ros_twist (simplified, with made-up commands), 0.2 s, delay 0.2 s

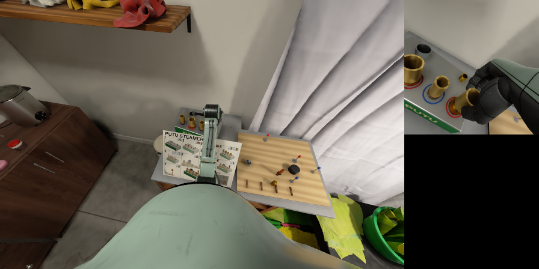R 688 -97 946, 0 0 -100, 90 -44 0, 37, tips 19 27 149, 31 82 149, 8 84 150, -13 51 67. Base. Camera 104 27 1628, 60 -6 -80, -7 -100 2

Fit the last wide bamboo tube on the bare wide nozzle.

twist: {linear: {x: -0.001, y: 0.000, z: -0.036}, angular: {x: 0.00, y: 0.00, z: 0.00}}
gripper: {position: 0.022}
thumb: {thumb_x: 0.000, thumb_y: 0.000, thumb_z: 0.000}
index: {index_x: 0.000, index_y: 0.000, index_z: 0.000}
middle: {middle_x: 0.000, middle_y: 0.000, middle_z: 0.000}
ring: {ring_x: 0.000, ring_y: 0.000, ring_z: 0.000}
cmd_vel: {linear: {x: 0.000, y: 0.000}, angular: {z: 0.00}}
